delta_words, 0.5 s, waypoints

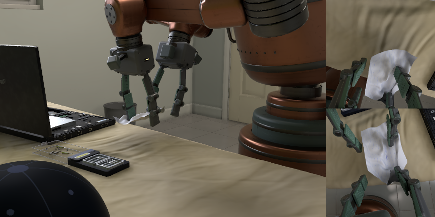R 1 217 1002, -23 92 -31, -81 0 58, 70. L -55 224 931, 13 98 17, -76 0 65, 71. Camera 815, 0 22 98, 100 0 0

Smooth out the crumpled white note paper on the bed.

R right 5 down 23 away 7 tipaway 2 cw 2 tipright 2 open 1 L left 6 down 19 near 8 tipnear 2 ccw 3 tipleft 1
